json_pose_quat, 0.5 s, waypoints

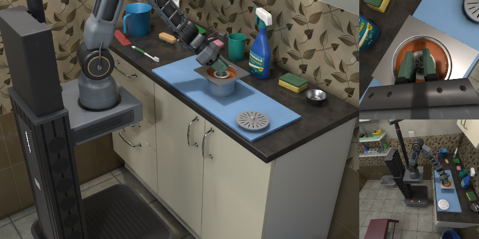R 479 -189 115, 48 -57 -67, -76 -65 -1, 17. Base. Camera -567 -1389 965, 48 67 -56, 82 -58 0
{"arm": {"position": [0.479, -0.189, 0.115], "rotation": [0.169, 0.828, -0.385, 0.371], "gripper": 0.017}, "base": [0.000, 0.000, 0.000]}

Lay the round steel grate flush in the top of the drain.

{"arm": {"position": [0.459, -0.277, 0.137], "rotation": [0.211, 0.785, -0.459, 0.359], "gripper": 0.058}}
